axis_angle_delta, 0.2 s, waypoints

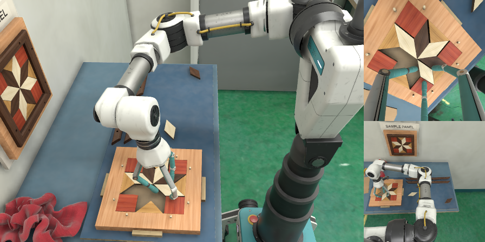R 417 114 42, -14 -2 -99, -98 -12 14, 46, tips 0 -28 199, 26 15 200, -25 15 199. Base. Camera 336 621 799, 4 -72 -70, -100 -4 -2

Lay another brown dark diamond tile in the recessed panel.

position: 0.0 0.0 0.0; gripper: 4.9; thumb: 0.0 -0.2 0.0; index: 0.1 0.1 0.0; middle: -0.1 0.1 0.0
base: 0.0 0.0 0.0
